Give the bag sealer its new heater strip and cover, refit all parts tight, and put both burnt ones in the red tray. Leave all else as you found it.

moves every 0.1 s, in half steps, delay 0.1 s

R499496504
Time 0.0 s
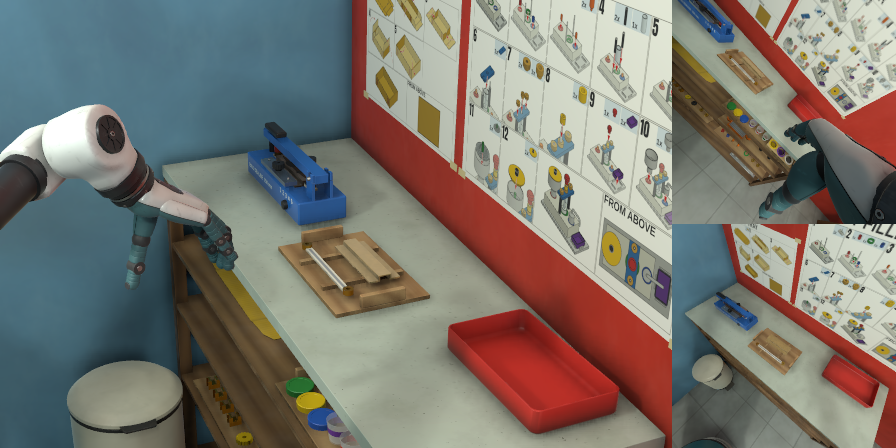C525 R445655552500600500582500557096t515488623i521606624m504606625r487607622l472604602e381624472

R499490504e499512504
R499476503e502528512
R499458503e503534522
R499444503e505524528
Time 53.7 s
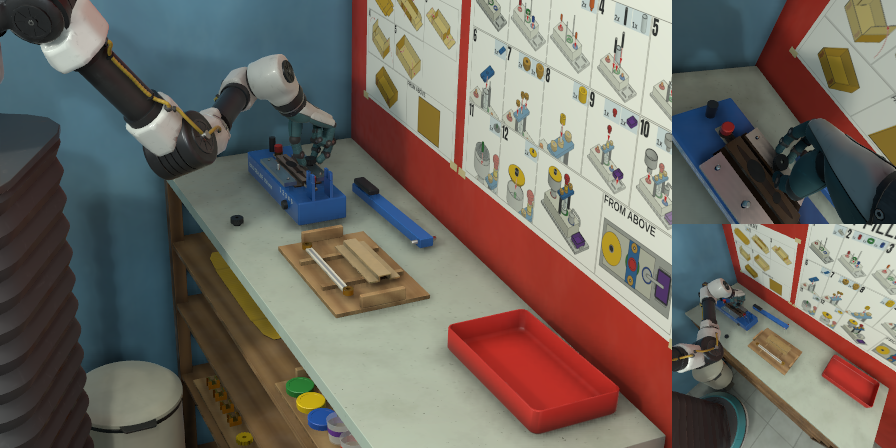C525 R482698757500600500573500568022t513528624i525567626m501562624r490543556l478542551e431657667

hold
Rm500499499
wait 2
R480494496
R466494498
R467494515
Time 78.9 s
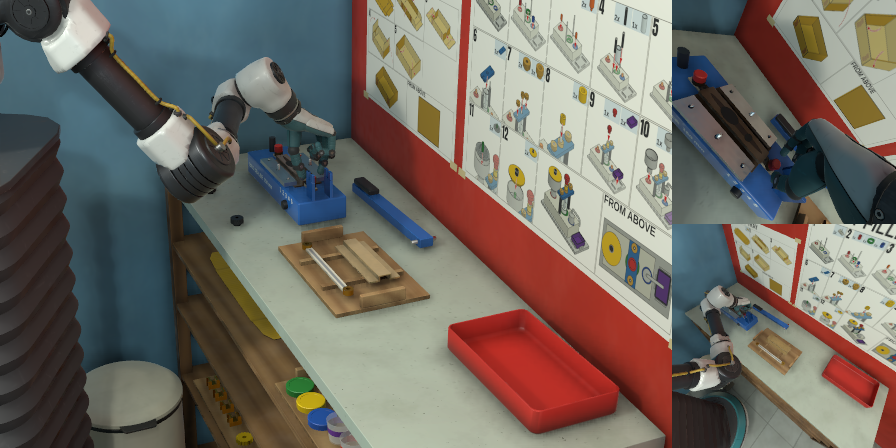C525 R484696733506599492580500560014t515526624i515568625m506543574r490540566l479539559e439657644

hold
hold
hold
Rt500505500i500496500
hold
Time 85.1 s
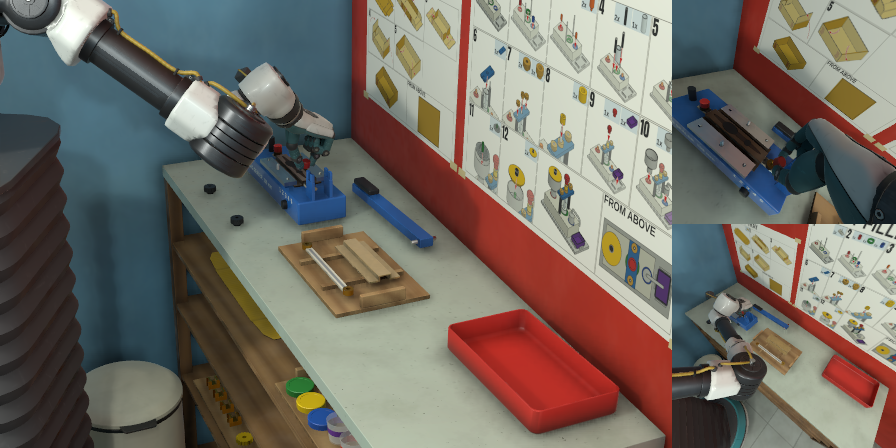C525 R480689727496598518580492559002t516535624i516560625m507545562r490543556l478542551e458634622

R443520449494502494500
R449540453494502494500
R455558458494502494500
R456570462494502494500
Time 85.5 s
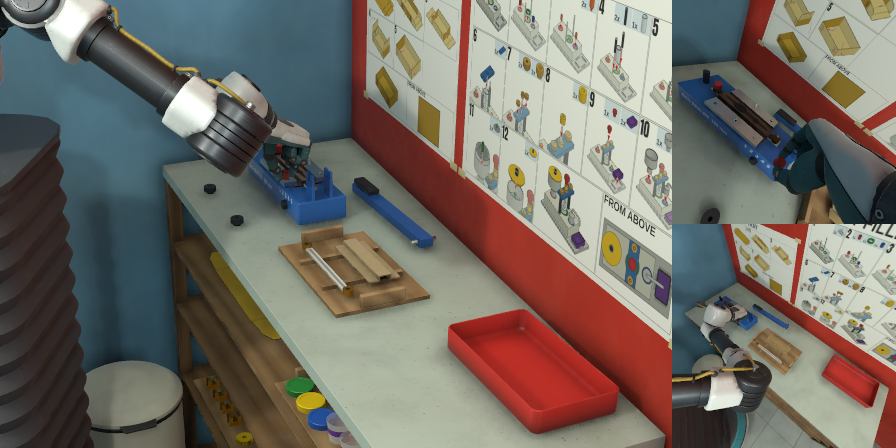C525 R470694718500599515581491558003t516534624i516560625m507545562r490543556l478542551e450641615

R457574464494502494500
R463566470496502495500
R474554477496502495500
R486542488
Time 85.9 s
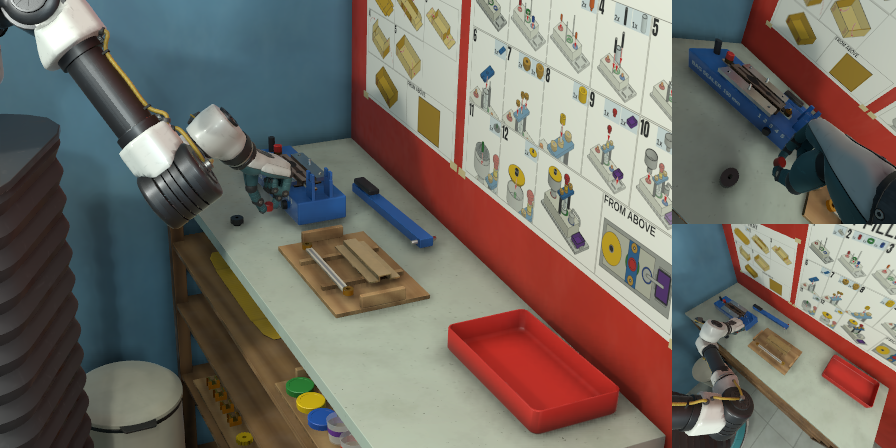C525 R463707711504599512581490557003t516534624i516560625m507545562r490543556l478542551e433655611

R492534494
R496524499
R498512501
R499502503
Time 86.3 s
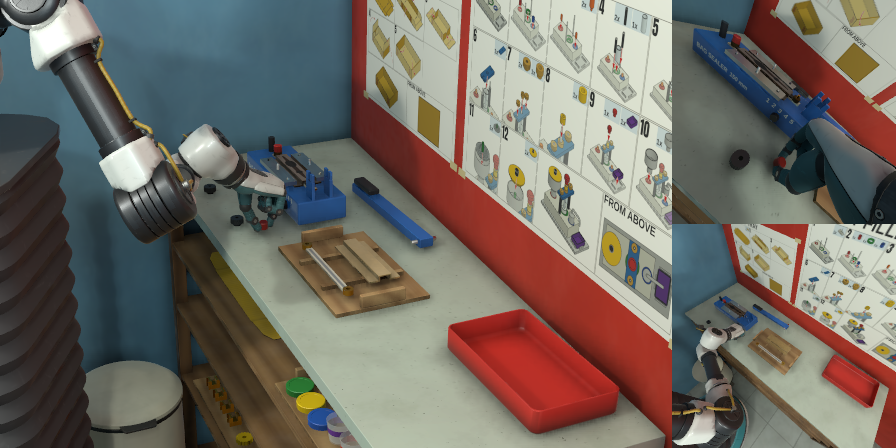C525 R462713710505599511582489557003t516534624i516560625m507545562r490543556l478542551e428658611

hold
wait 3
R499502503
hold
hold
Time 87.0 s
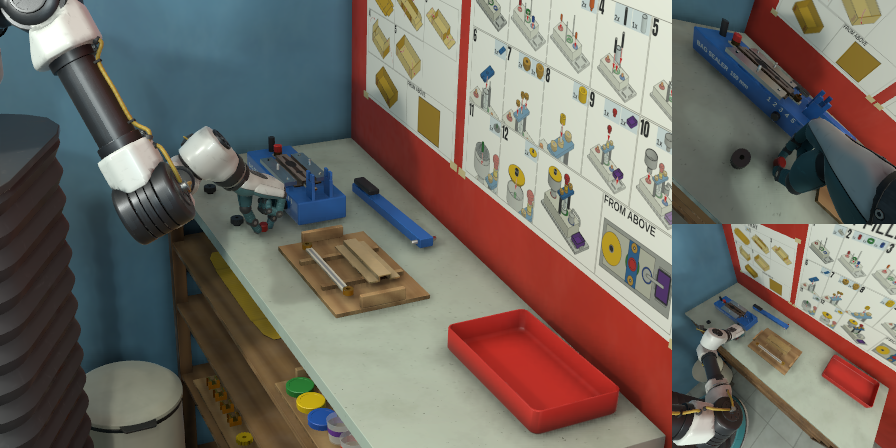C525 R462714710505599511582489557003t515534624i516560625m507545562r490543556l478542551e428658611

Rt500511497i502489497
Rt500504499i501496499
Rt500499500i500501500
Rt500497500i499502500
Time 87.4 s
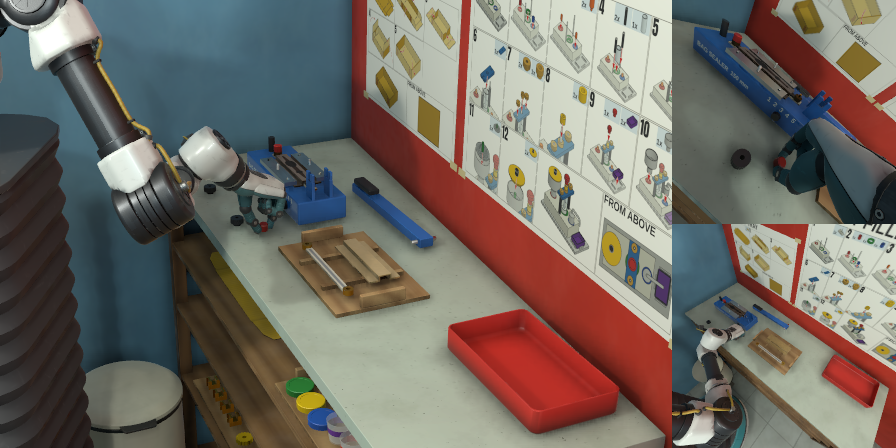C525 R462713710505599511581489557003t515534624i516561626m507545562r490543556l478542551e428658611

Rt500495500i499504499
Rt500489500i500508499m500500502r500500503l500500502
Rt500487501i500508500m500499507r500498506l501498505
Rt500487501i500504500m500499506r500499504l501497506
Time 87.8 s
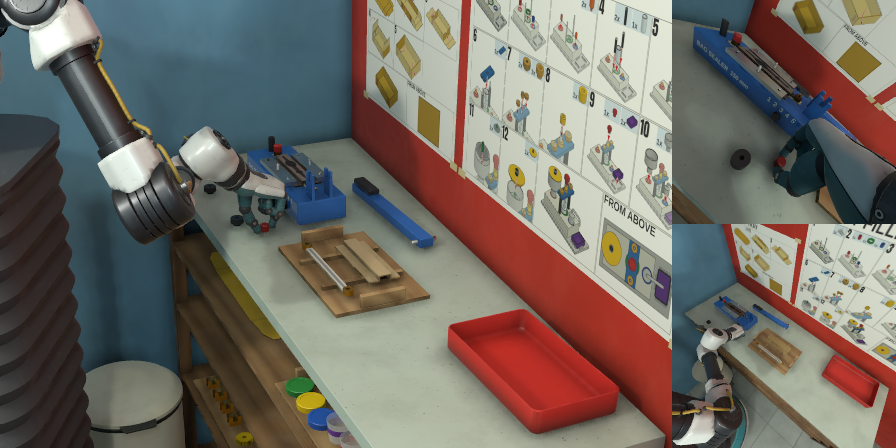C525 R462714710505599511581489557011t515530623i515568625m507545564r490543558l478542552e428658611

Rt500489501m500500506r500498505l501499503
Rt500490501i500499500m500500506l500500502
Rt499491501m500500502r500498503l500500502
Rt499492502m499500502r500500502
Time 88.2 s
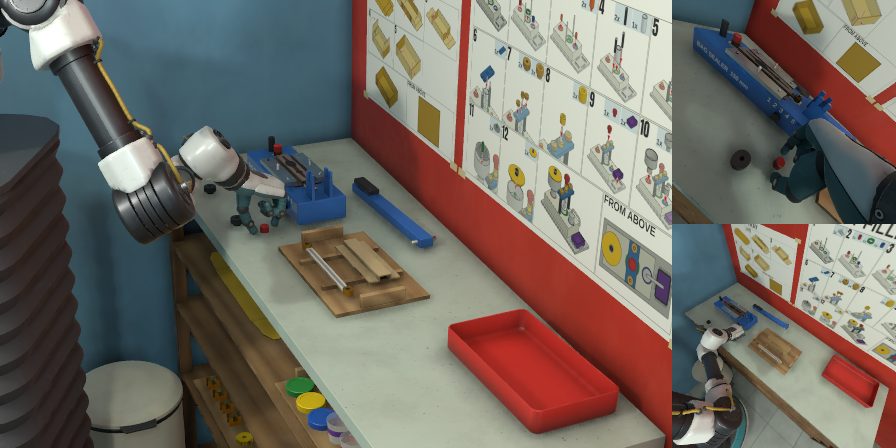C525 R462713710505599511581489557018t516524623i515570625m507544572r490540564l478540557e428658611

Rm499500502r500500502
Rl501500501
R497496499
R497478499t499495501
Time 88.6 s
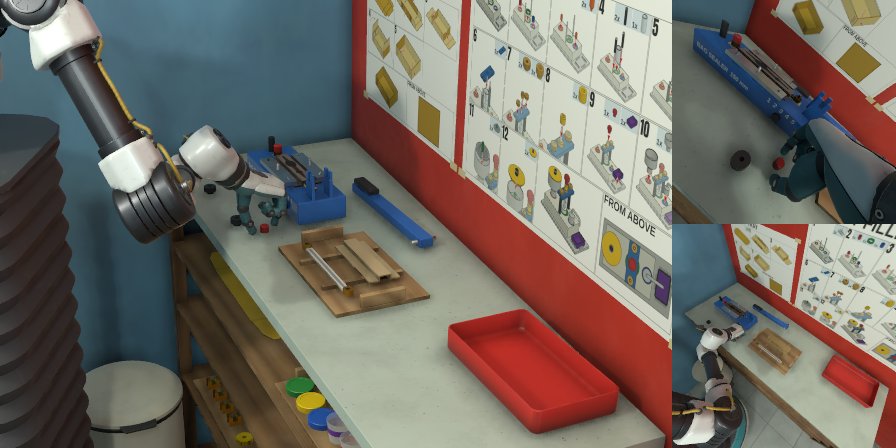C525 R462713710505599511581489557019t515522624i515570625m506543574r490540566l479540559e429658611

R498460501l500499501
R497448503t500503500
R496456501t500506499
R496474501
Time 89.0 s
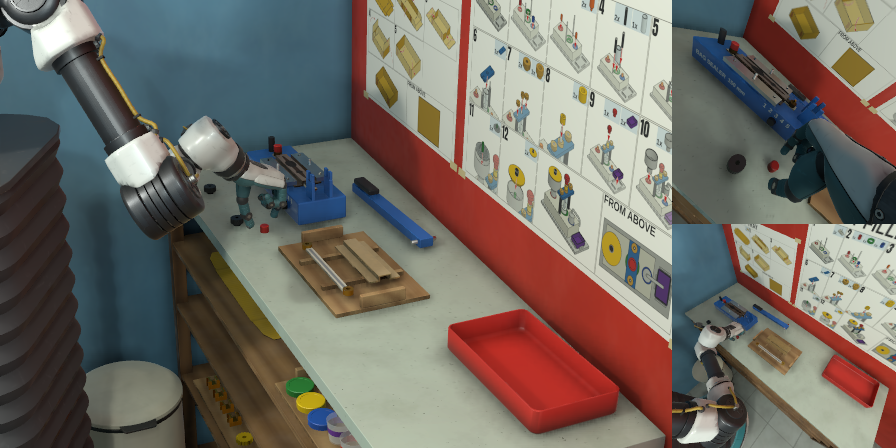C525 R462707710505599511582489557022t515519625i515570625m506544574r490540566l478539560e434654610

hold
R499496503
Rt500501500
hold
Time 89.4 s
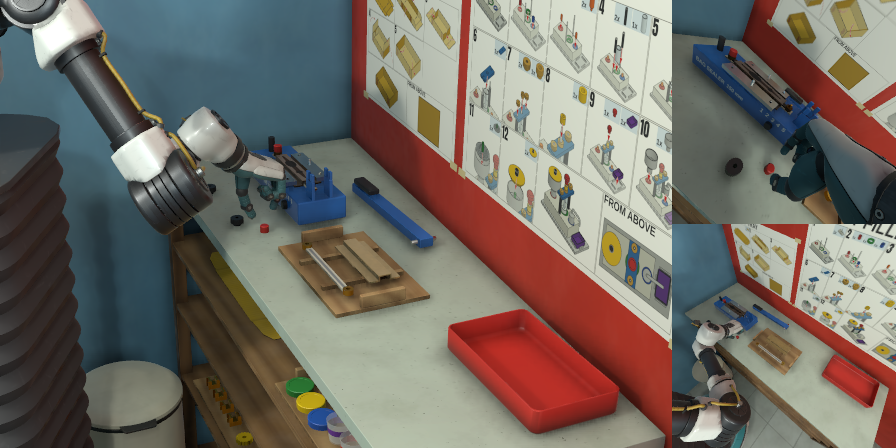C525 R462705710505599511582489557018t515523624i515570625m506544574r490540566l478539560e435653610

Rt500498501i499504501
Rt500487502i499515502
Rt500475501i500527501
Rt500470498i500529497
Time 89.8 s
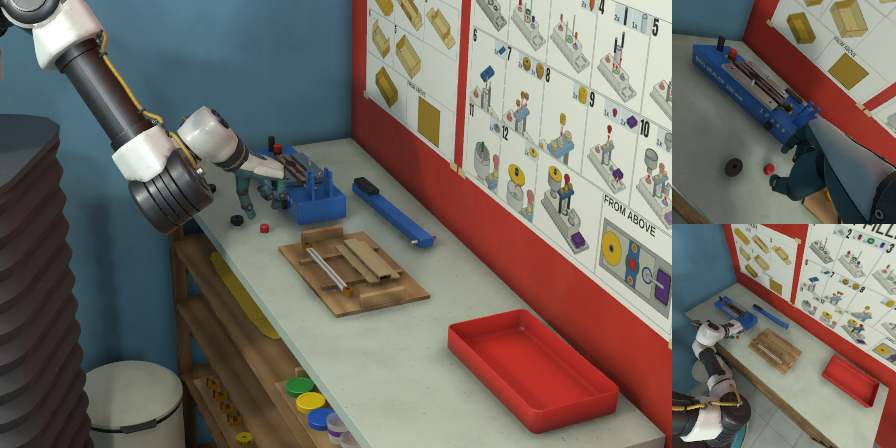C525 R462705710505599511582489557032t515516626i514581627m506544574r490540566l478539560e435653610

Rt501477496i501519496
hold
Rt500495499
hold
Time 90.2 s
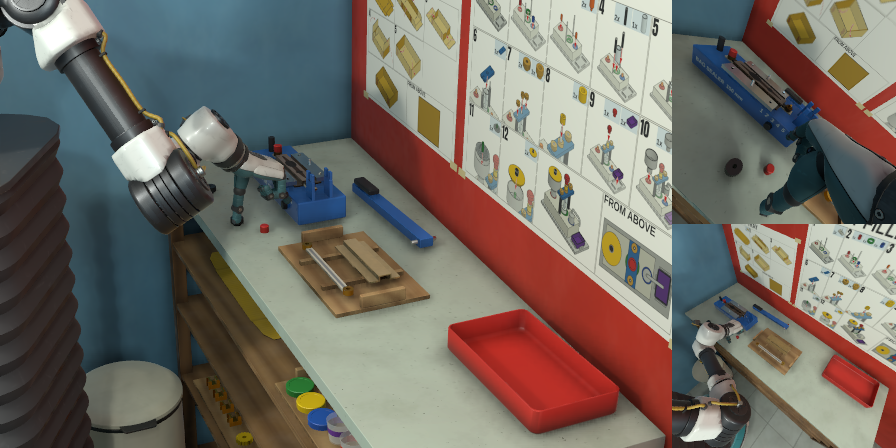C525 R462704710505599511582489557069t515489623i515603625m506544574r490540566l478539560e435653610

hold
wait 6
R500484519503502503500t500511502i500494501
R502470537508504506500t500516501i500488501
R503452560512506511500t500515498i500490500
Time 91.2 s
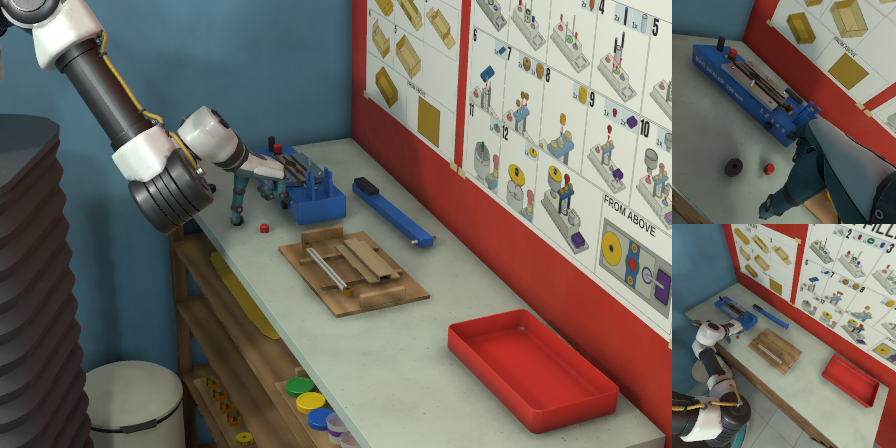C525 R462703711504599512582490556062t515494624i515598626m506544574r490540566l478539560e436653612

R502448571514506512500t500511493i500494498
R503450581517506513500t501511486i500492489
R505464587517506513500t501510485i501489482
R506480597518508515500t501511489i501490484
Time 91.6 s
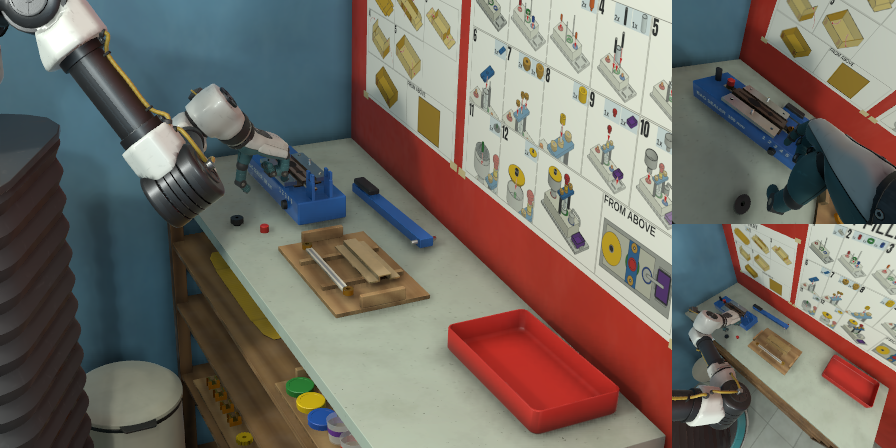C525 R463695725497598522585491552036t516512614i515583620m506544574r490540566l478539560e438656622

R507492605518508515500t501512495i501491492
R506496616520508517500t501507499i501490499
R506498622522508516500t500503500i500495500
R507498624523510518500i500496500
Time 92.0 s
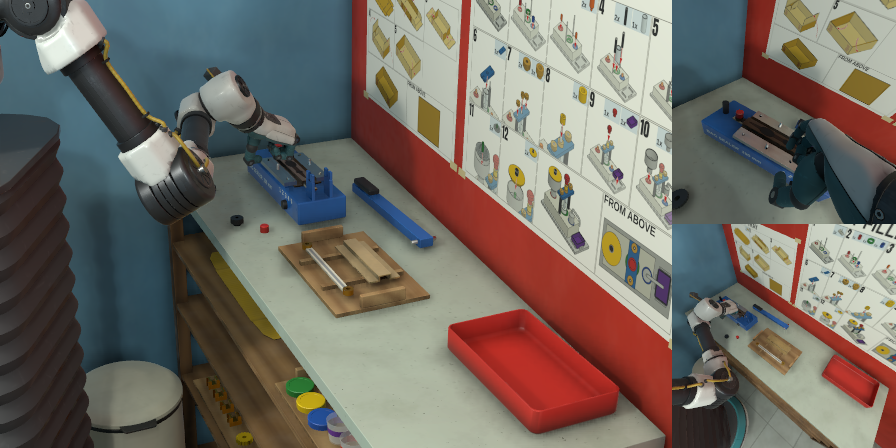C525 R464693745488594533588494547018t517524607i517570608m506544574r490540566l478539560e430663642

R506500622523510518500
R507498613522508516500t500502500
R505500599519508515500t500501499i500497499l500500499
R504510572514506510500t500502500i500499500
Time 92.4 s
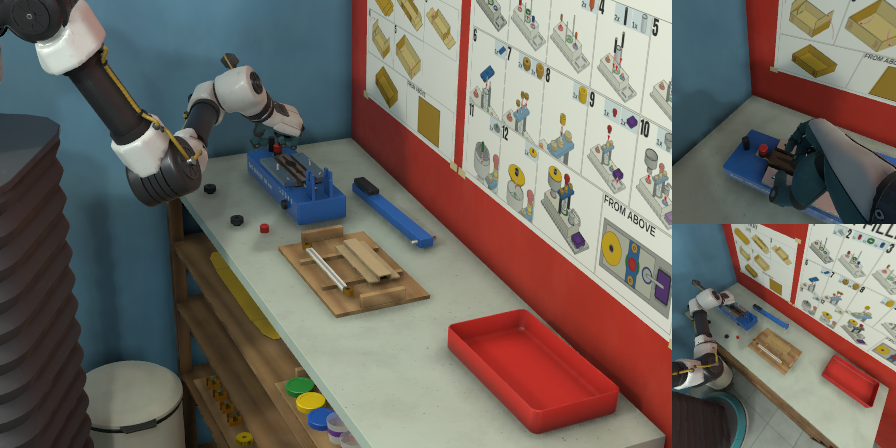C525 R465693768480586547591498542016t517525607i517568608m506544574r490540566l478539560e424663662

R502518546509504508500t500501499i500497499
R500518519505502503500t501500500i500501500l501500500
hold
hold
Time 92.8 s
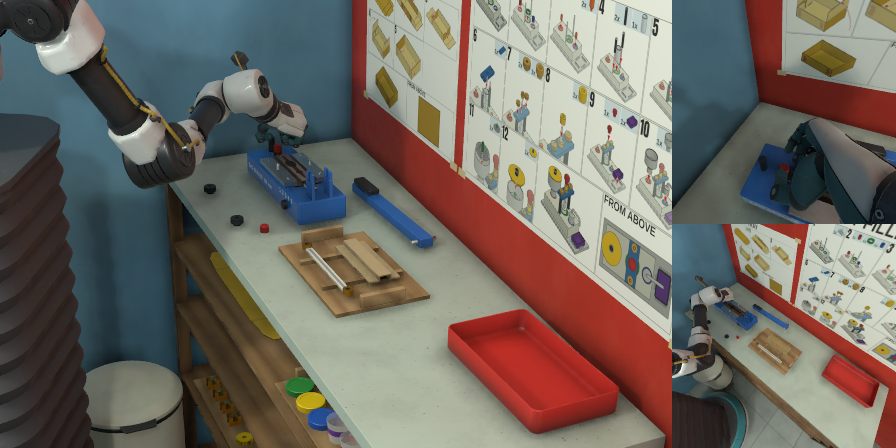C525 R466696777477583552592500540015t517526606i517567607m506544574r490540566l479539559e421662668

hold
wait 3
R499494496
hold
hold
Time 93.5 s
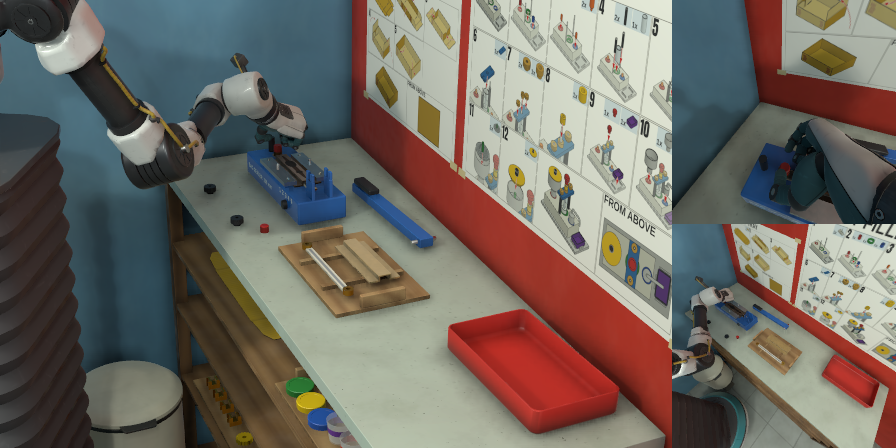C525 R466696777478583552592500539015t518525606i517568607m506544574r490540566l479539559e421662667

hold
R497510497
R497522497
R497534497
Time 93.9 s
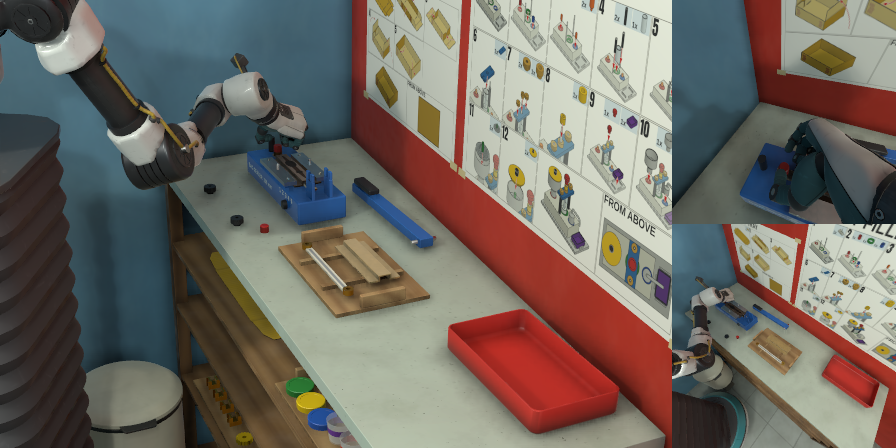C525 R466698776478582552592500539015t518525606i517568607m506544574r490540566l479539559e421662667

R497532499
R497520499
hold
hold
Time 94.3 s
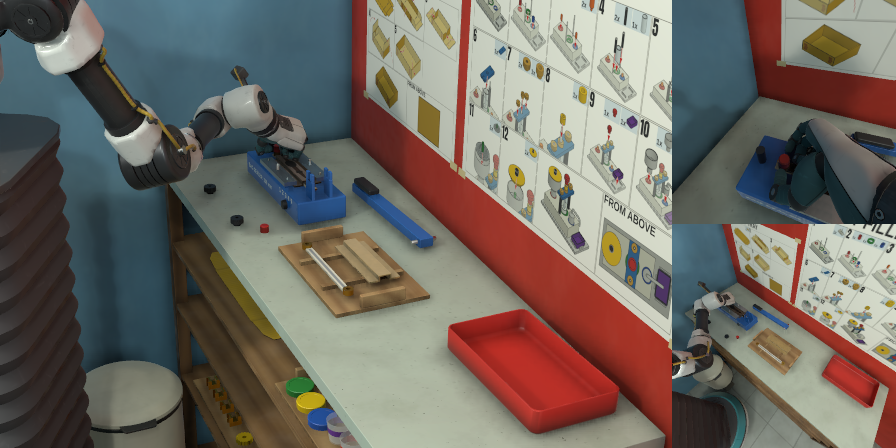C525 R465703776478582552592500539015t518525606i517568607m506544574r490540566l479539559e420663667

hold
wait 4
Rt500505500i500495500
hold
Ri501495500
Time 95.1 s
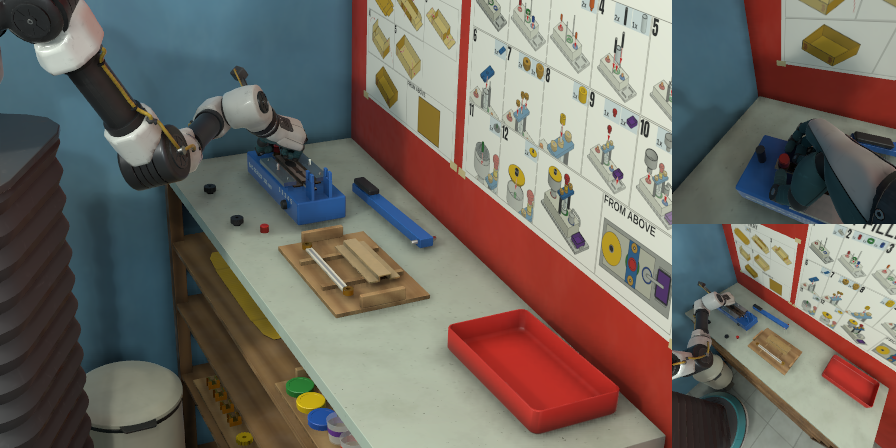C525 R465703776478583552592500539012t518528606i517566608m506544574r490540566l479539559e420663667

Rt500502500i501495500
Ri501495500
Rt500502500i500495500
Rt500503500i499500500
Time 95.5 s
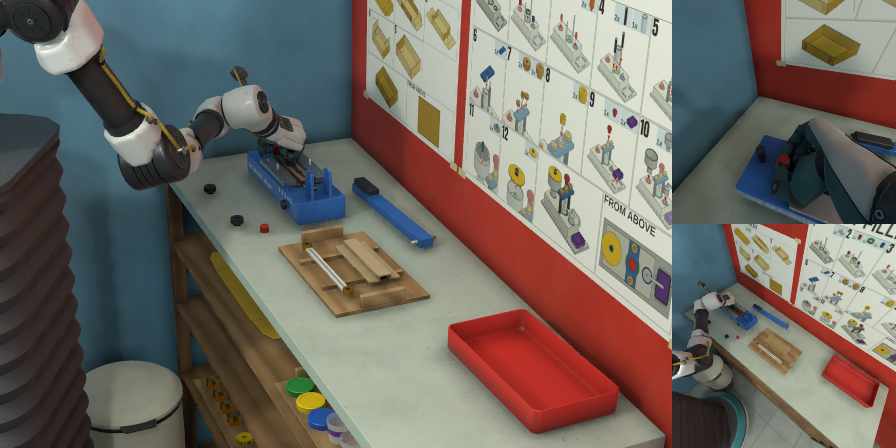C525 R465703776478583552592500539006t518531606i518561608m506544574r490540566l479539559e420663667

Rt500500499i500498499
Rt500502498i501496497m500500498r500501499l500501499
Rt500504498i501493497m500500497r500500497l500500497
Rt501505498m500500497l501500497
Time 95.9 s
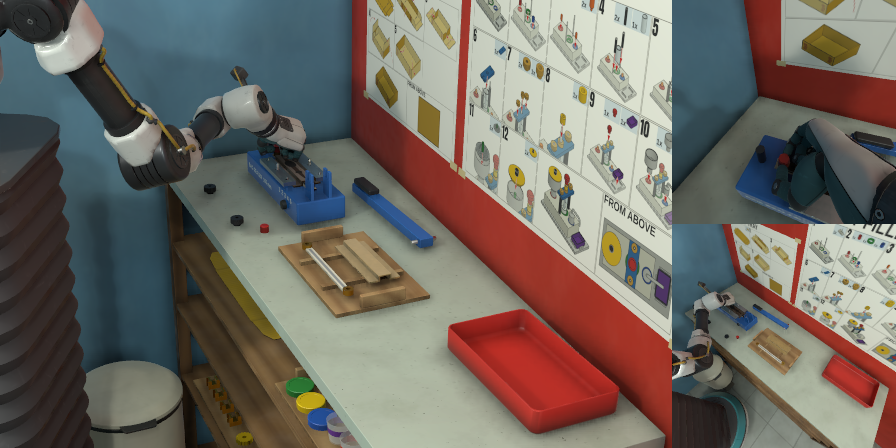C525 R466703776478583552592500539005t517532606i518560607m506544572r490540564l479539558e420663667

Rt501503498i501495498m500500497r500500497l501501497
Rm500500497r500500497l501501498
Rt500502499i500497499m500500497r500500497l500500498
Ri501496498m500500497r500500497l500500498
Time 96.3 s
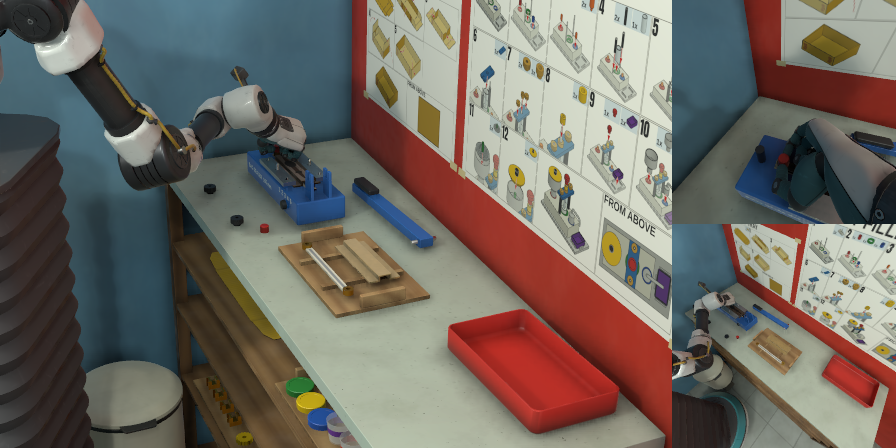C525 R466703776478583552592500539004t518532606i518560608m506544568r490540561l479540555e420663667

Rt500504498i501495498m500500497l500500498
Rt501510495i502489494r500501498l500501499
Rt502517490i504482489m500501498l500501499
Rt502518490l500501499
Rt502516491i504483490m500501498r500501498l500501499
Rt502519489i504481488l500501499
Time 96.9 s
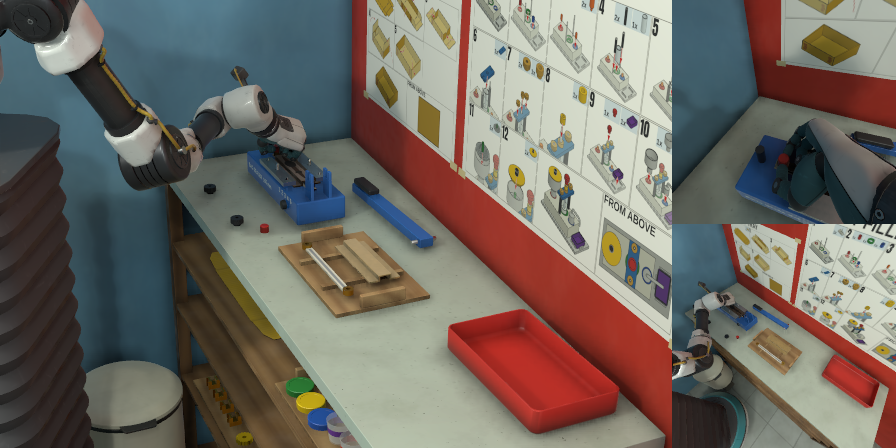C525 R466703776478582552592500539005t518532606i518560608m506545563r490542557l478542551e420663667

Rt503521487i505480486
Rr499501499
R498498501503500501500
R498498501509500503500r500501499
R497500499517500507500
R498498501521500508500
R498500501522502510500t503523485i505477484
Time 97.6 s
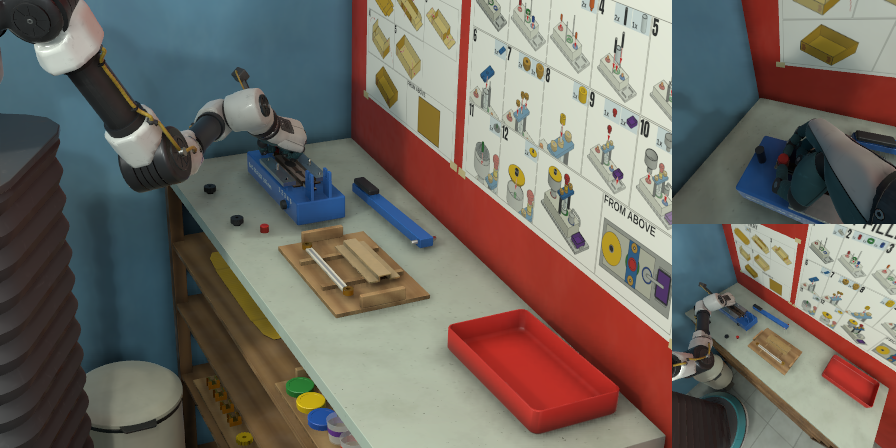C525 R466702776476579557592499540005t518532607i518559608m506545563r490543556l478542551e421663665

R497502499520502510500
R496504499518500511500
hold
hold
